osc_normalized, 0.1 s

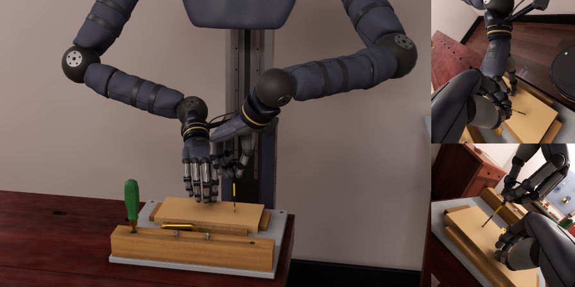R 430 -2 38, 36 14 -92, 87 32 38, 1, tips 15 40 124, 21 55 125, 4 55 125, -12 56 122, -27 58 110. L 458 58 116, 2 1 -100, 43 90 2, 0, tips 15 -38 124, 21 -51 125, 4 -50 125, -13 -51 122, -28 -52 109. Base. Camera 1688 273 652, -91 -19 -36, -20 98 -1

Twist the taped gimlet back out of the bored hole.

[0.000, 0.000, 0.000, 0.000, 0.000, 0.000, 0.68, 0.000, 0.000, 0.000, 0.000, 0.000, 0.000, 0.000, 0.000, 0.000, 0.000, 0.000, 0.000, 0.000, 0.000, 0.000, 0.001, 0.008, -0.013, -0.008, 0.012, 0.308, 1.00, 0.007, -0.069, -0.051, -0.006, 0.040, -0.027, 0.006, 0.022, -0.015, 0.000, 0.000, 0.000, 0.000, 0.000, 0.000, 0.000, 0.000, 0.000]
